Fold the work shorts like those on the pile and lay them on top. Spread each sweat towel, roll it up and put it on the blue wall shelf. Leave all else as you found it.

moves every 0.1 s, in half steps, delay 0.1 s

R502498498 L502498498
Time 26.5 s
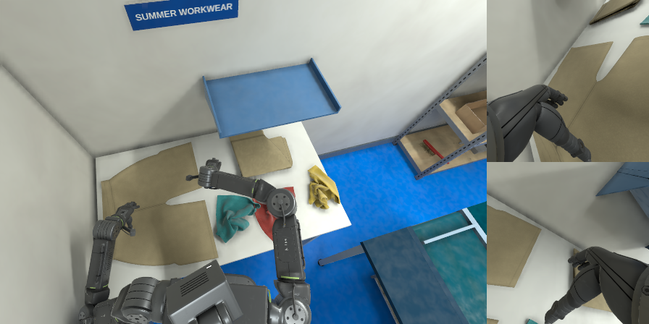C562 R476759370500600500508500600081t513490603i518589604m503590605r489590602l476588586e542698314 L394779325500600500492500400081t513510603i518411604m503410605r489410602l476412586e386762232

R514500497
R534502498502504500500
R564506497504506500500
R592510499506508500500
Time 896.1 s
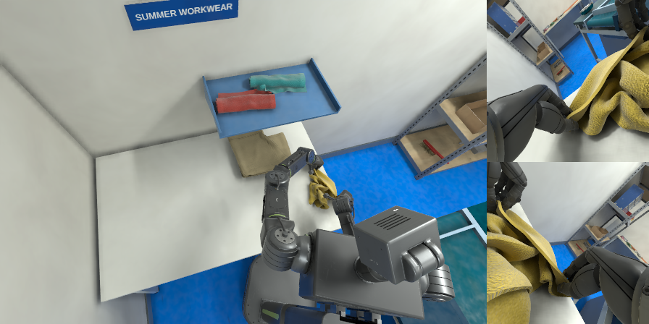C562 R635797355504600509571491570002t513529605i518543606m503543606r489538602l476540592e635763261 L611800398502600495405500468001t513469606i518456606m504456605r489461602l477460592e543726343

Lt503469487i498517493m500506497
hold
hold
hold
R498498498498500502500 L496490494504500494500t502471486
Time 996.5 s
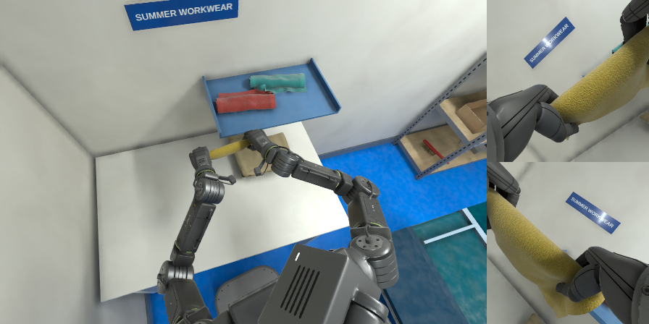C562 R513695375464583543457444571005t516527604i517545606m507544607r489541603l477539592e610695324 L475695360487584553527555421006t512475604i519456606m501458607r489460602l476460592e459713262

R511464507 L512464503506498502500
R506478502504500502500 L506478502
hold
hold
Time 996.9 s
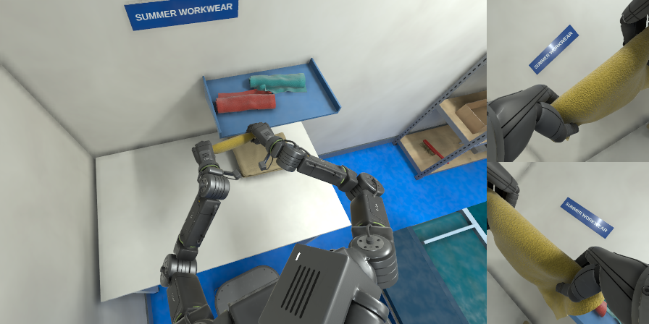C562 R515690377462581545458442569005t516527604i517545606m507544607r489541603l477539592e611693325 L477690361486582555527557422006t512475604i519456606m501458607r489460602l476460592e461712265

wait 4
R498498496 L498500494
hold
hold
L498498496
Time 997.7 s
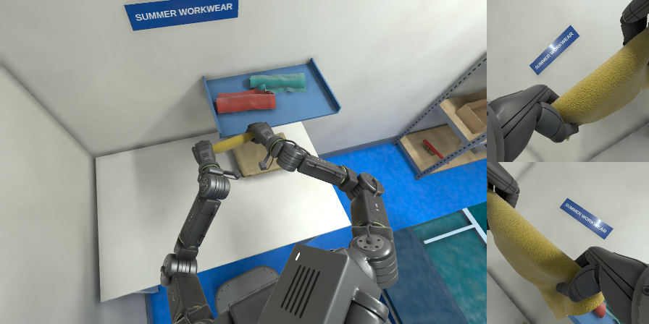C562 R514690377462581545458442569005t516527604i517545606m507544607r489541603l477539592e611693325 L477690361486582556527557423006t512475604i519456606m501458607r489460602l476460592e461712264

R500498496
hold
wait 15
B500496499
B499488496
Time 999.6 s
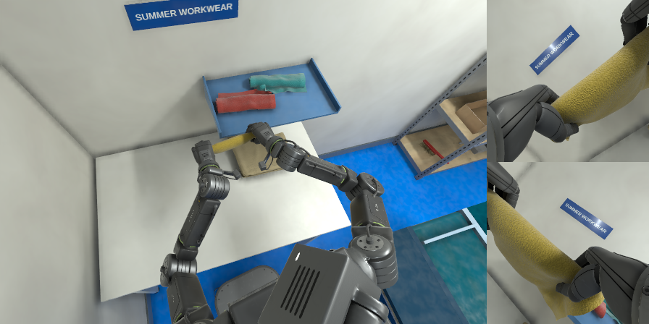C562 R515690377462581545458442569005t516527604i517545606m507544607r489541603l477539592e612693325 L477690361486582556527557423006t512475604i519456606m501458607r489460602l476460592e461712265

B497476492
B496466489
B495457486
B494450484
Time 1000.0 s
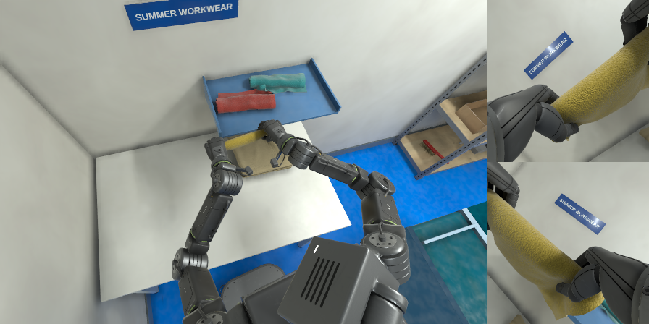C562 R533689382464581547460442571005t515527604i517545606m507544607r489541603l477539592e628693327 L495690367488582556525557422006t512475604i519456606m501458607r489460602l476460592e476712272

B494446482
B493444482
B493445482
B494448483
